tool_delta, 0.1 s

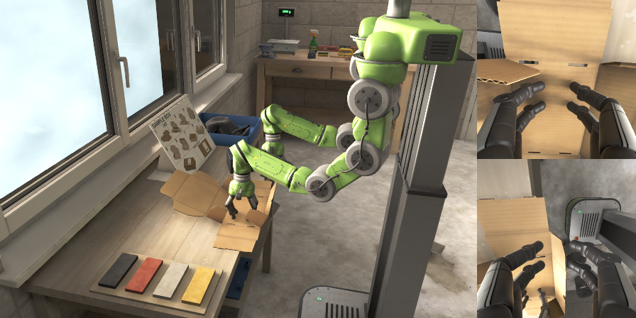R 146 747 1413, 3 98 -19, 97 -7 -22, 40, tips 18 -28 146, 18 28 147, -18 28 147, -18 -28 147. L 15 804 1217, 0 100 1, -98 0 18, 37, tips 19 27 147, 18 -26 147, -18 -26 147, -18 26 147. Base. Camera 822, 0 43 90, 100 0 0

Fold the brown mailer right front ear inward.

R513499529501501499492t500504500i500495500m500495500r500505500 L501494515502500500510t500501501i500491502m500491502r500504502 B500500500
